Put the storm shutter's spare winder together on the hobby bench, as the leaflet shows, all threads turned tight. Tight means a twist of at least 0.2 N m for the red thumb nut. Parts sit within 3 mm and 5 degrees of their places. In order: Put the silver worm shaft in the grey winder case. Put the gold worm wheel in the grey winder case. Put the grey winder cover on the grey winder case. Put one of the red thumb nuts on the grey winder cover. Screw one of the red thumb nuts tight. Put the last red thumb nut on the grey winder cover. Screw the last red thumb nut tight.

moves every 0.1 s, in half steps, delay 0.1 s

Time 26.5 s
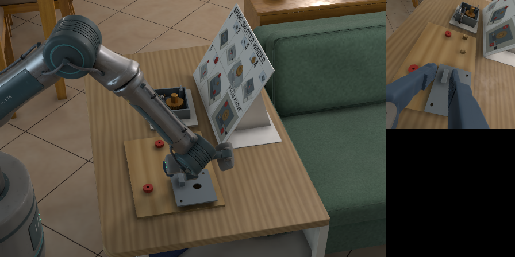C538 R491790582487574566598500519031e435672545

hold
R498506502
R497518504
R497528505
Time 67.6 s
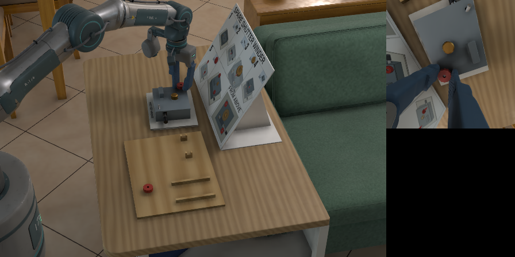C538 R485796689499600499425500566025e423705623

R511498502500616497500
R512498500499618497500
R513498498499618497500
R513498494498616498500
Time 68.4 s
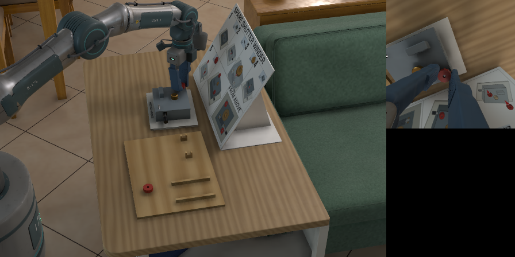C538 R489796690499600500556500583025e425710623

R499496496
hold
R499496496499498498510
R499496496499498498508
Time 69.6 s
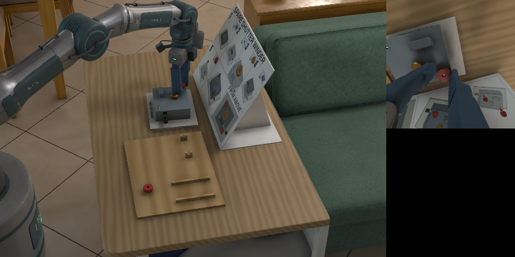C538 R489796691500600498530502595034e425711624

R483496495502382502500
R482496492500382502500
R484496490500382500500
R485496489500384500500
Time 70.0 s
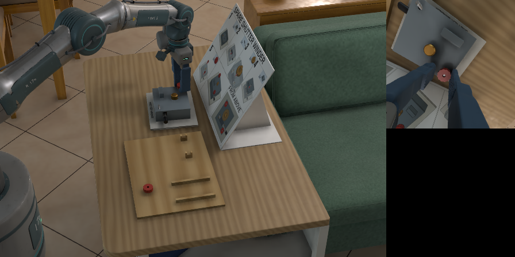C538 R486796690500600499451501587034e423707624

R489496485502384501500
R491496484499382501500
R494496483500382500500
R496496482500382500500
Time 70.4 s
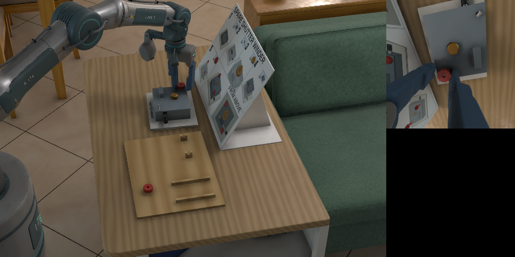C538 R484796688500600499401500514034e422701622

R499496480500384502500
R503496482500384502500
R506496485499384502500
R507498486500382500500
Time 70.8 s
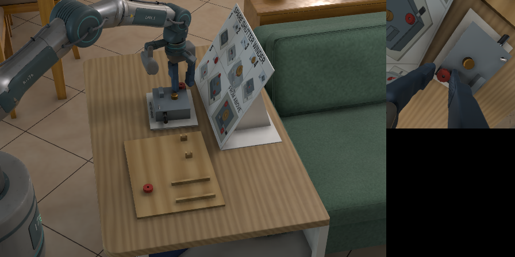C538 R484796685500600499416499446034e422699621

R510498487500382500500
R511496491500382500500
R511496494500408500500
R503496497500450500500
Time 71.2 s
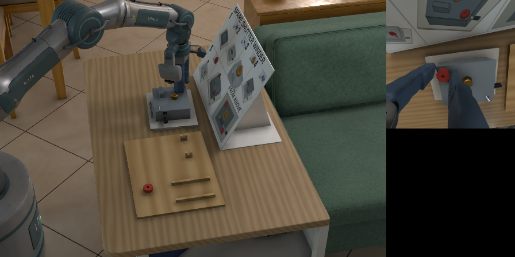C538 R487796683500600499481499402034e423700620

hold
R498496498
hold
R498498498500502500466
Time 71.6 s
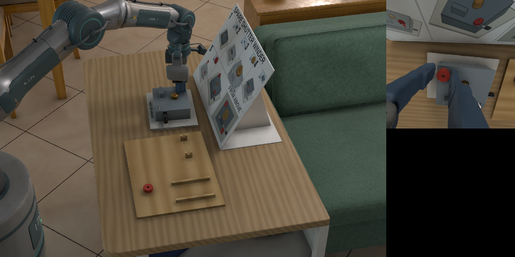C538 R487796683500600499494499400034e424700620

R498496500
R496496502502508500500
R492496501502544498500
R488498501502586498500
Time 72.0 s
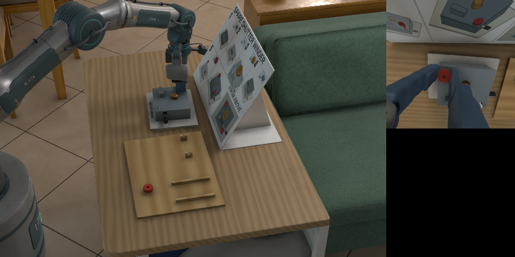C538 R487796684500600499483499402026e424700620

R486498502500612498500
R487498505502618499500
R488498507502618499500
R491498508501618499500
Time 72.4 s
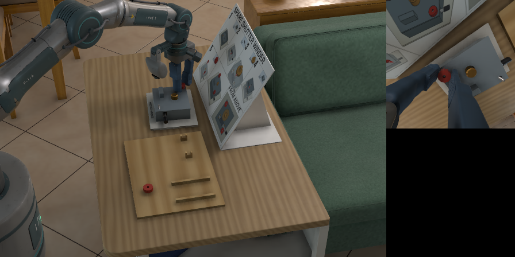C538 R485796685500600498418499443025e423700621

R495498511501618498500
R497498512501618498500
R500498512500616498500
R502498512500616496500
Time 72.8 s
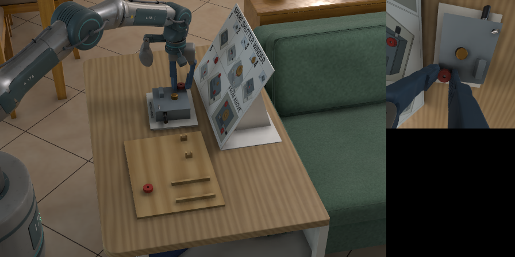C538 R484796687499600498401499511025e423702622

R506498509501616496500
R508498508500618496500
R511498505500618497500
R513498504500618497500
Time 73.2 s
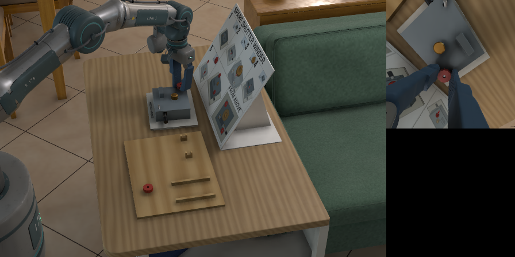C538 R485796690499600499440500580025e423705623

R513498501499616497500
R513498498499616497500
R513498494498616498500
R511498491498610498500
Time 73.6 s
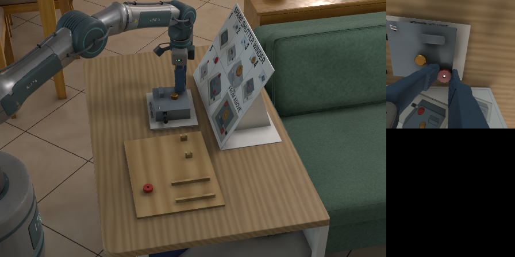C538 R488796691499600500517500599025e424709624

R508498492497572497500
R504498494496530497500
hold
hold
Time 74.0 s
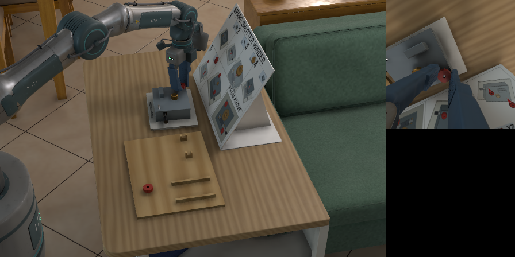C538 R489796690500600499556501583026e425710623

R499498496500500500510
R499498496500500500508
hold
hold
hold
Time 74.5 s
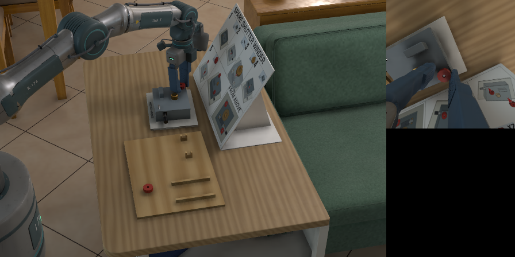C538 R489796690500600499556501583034e425710623

R498496497
R499496498500492500500
R494496502500454500500
R487496502500412500500
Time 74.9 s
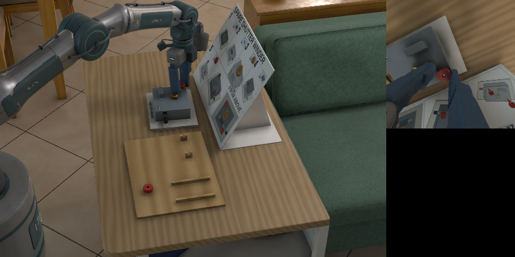C538 R490796690500600499553501585034e425711624

R482496500500388500500
R482496497501382502500
R483496494500382502500
R485496492500382502500
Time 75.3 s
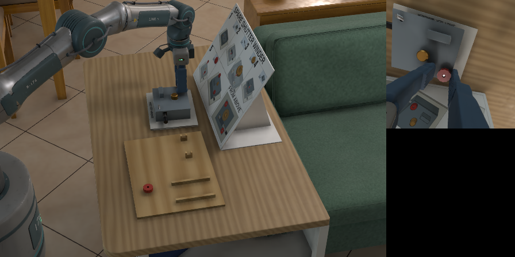C538 R487796691500600499479501598034e424709624

R485496489500384500500
R485498487500384500500
R489494485502382501500
R492496483501382502500
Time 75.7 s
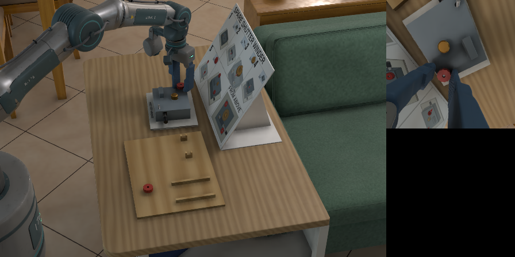C538 R484796689500600499415501552034e422704623

R498496481501384502500
R498498482500384500500
R501496482500382500500
R503496484500382500500
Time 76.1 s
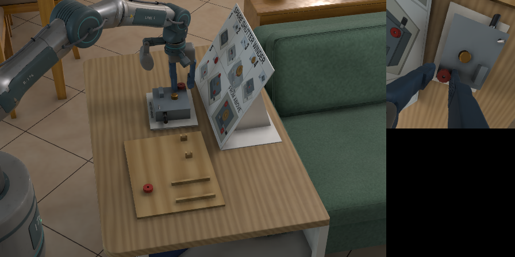C538 R484796686500600499403500474034e422700621

R506496485500382500500
R509498487500384500500
R511496489500384500500
R512496492500390500500
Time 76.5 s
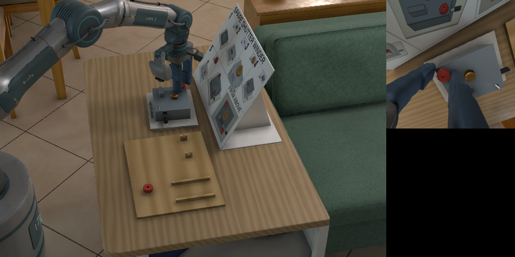C538 R486796684500600499453500412034e423699620

R507496495500428500500
R502496498500470500500
hold
R498496498
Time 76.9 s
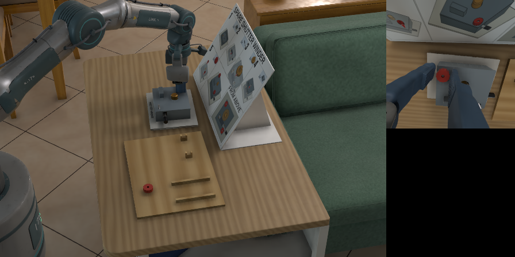C538 R487796683500600499493499400034e424700620

hold
R498496498500500500466
R496496500
R494496502500524500500
R490496503500566500500
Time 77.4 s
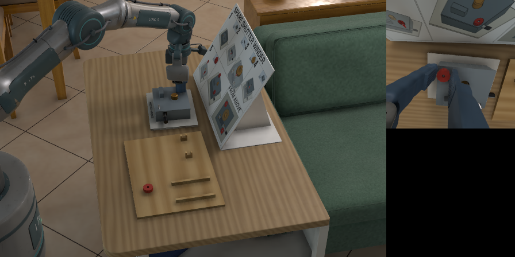C538 R487796684500600499493499400026e424700620

R488496501500600500500
R486496504499612498500
R489496505499614498500
R490496507502614499500
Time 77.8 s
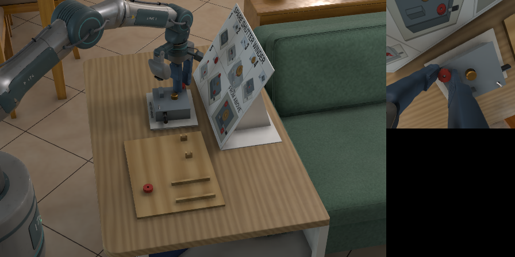C538 R485796685500600498425499433025e423700621

R492496509501614499500
R495496509501614498500
R497496509501614498500
R499496508500614498500
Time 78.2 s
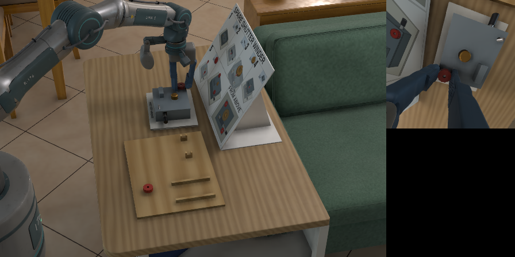C538 R484796687499600499400499496025e422701622

R502496508500614498500
R504496507499614498500
R507496505499614498500
R508496504499614498500
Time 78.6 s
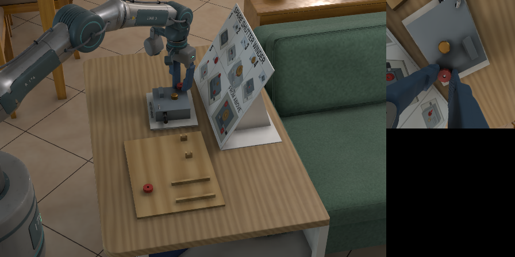C538 R485796690498600499434499575025e423705623

R510496501498614499500
R510496499497616498500
R512496496497618497500
R511496493498618498500
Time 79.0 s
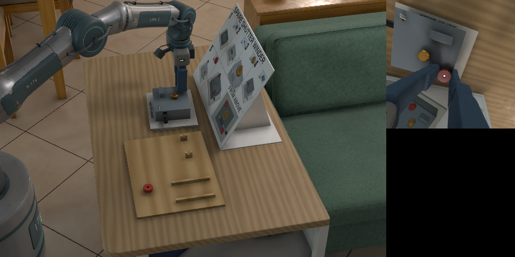C538 R487796691499600499506501600027e424709624

R509496491500594498500
R504496493500550500500
hold
hold
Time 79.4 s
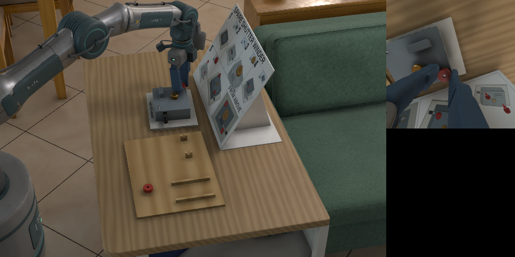C538 R489796690499600500546500589026e425709623

R499496494499520498500
R499496494498534496500
R497496495499530498500
hold
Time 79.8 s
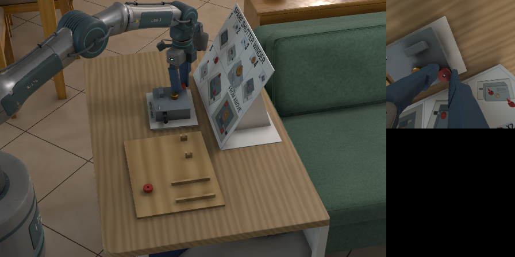C538 R489796690500600500557500582026e425708623

R495496496500504500500
hold
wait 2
R496496495500502500510
R496496495500502500508
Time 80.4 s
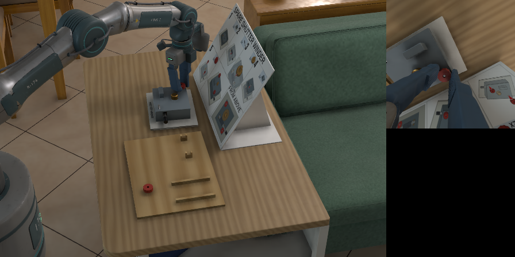C538 R489796690500600500559499581026e425708623

hold
hold
R495496496
R496496498
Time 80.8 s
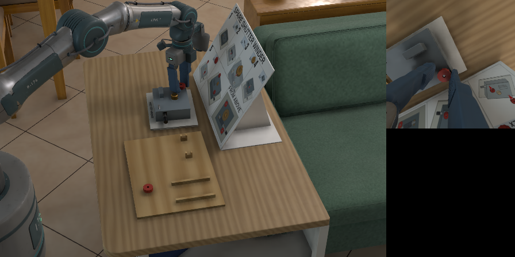C538 R489796690501600500560499580034e425708623

R497484500
R497464500
R494442482500496500500
R487430452500492500500
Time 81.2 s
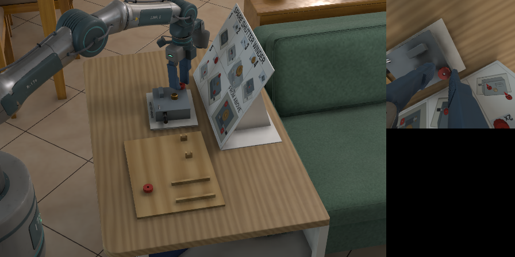C538 R489792690500600500560499580034e425708623

R481432420500480500500
R474446398500466500500
R470464385500450500500
R470476381498442501500
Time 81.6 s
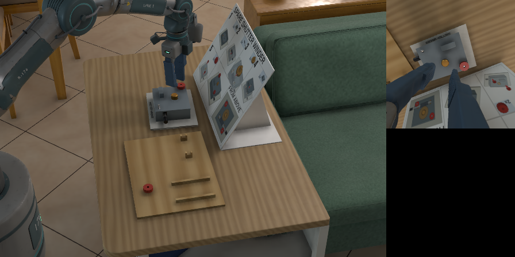C538 R485780671501600501541499591034e419681610

R469482380498436501500
R470488380498434501500
R469492380498434500500
R470496380498434500500
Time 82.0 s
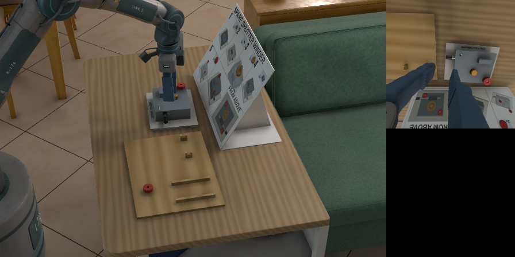C538 R480778651501600501502499600034e415668600

R470500379498434500500
R471502379498434502500
R471504378498436501500
R472508381497436501500
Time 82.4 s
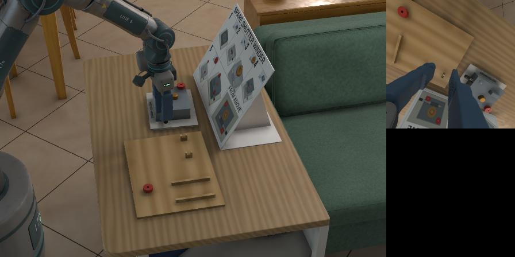C538 R473779624500600501453499588034e409656585

R470512382498436499500
R472516382497436501500
R470522382497442500500
R472530384497452500500
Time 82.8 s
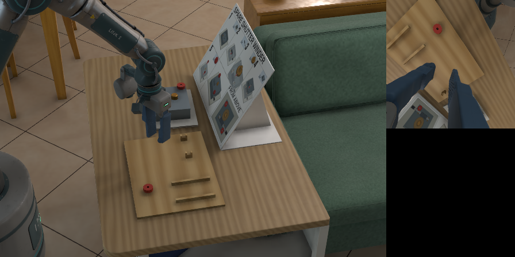C538 R468783601500600500420500560034e406650574

R472536390497466500500
R476544404498482501500
R481548426498492501500
R488550452
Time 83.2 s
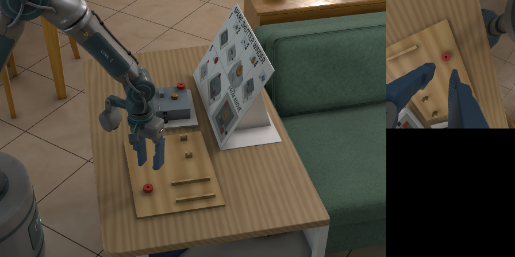C538 R463790583499600500411499547034e407650568

R492538477
R496518493
hold
R497498499
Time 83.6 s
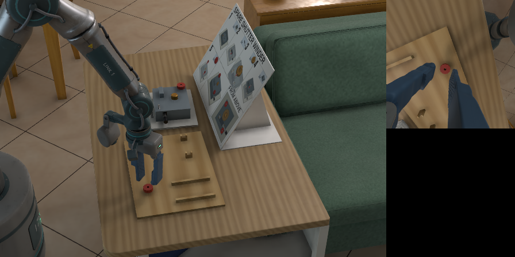C538 R462797579499600500411500546034e412652566

hold
R499500498500500500504
R498508501
R496518502501500497500
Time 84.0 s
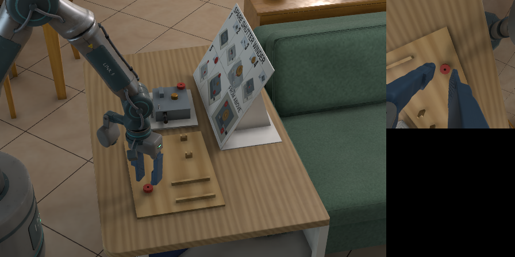C538 R462797579499600500411500546038e413653567

R496528502
R497530499
R499530498
R499526498
